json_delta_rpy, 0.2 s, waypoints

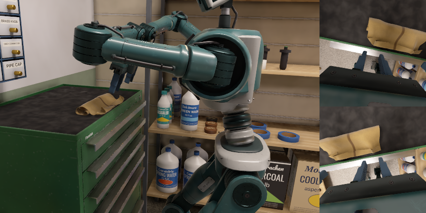R 401 -156 1066, 34 -1 -94, -1 -100 1, 35. L 400 23 1062, 34 0 -94, -3 -100 -1, 35. Base. Camera 60 944 1265, 18 -95 -26, -98 -19 3

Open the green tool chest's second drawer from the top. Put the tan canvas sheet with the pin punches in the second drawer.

{"right": {"position": {"x": -1.9, "y": 0.3, "z": 1.1}, "rotation": {"roll": 0.2, "pitch": 0.0, "yaw": -0.1}}, "left": {"position": {"x": -1.9, "y": 0.2, "z": 1.0}, "rotation": {"roll": 0.0, "pitch": 0.1, "yaw": 0.1}}, "base": {"forward": -92.3, "left": 9.7, "turn_left": 0.2}}
